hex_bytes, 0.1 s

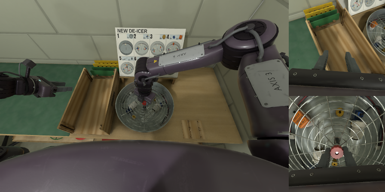R 3 584 301, 1 100 0, 81 -1 -58, 32. L -390 436 314, 34 77 54, 85 0 -53, 43. Base. Camera 686, 0 86 51, 100 0 0

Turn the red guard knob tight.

8037FD800809806A9DC037FD8017FC8008008009B2800800800
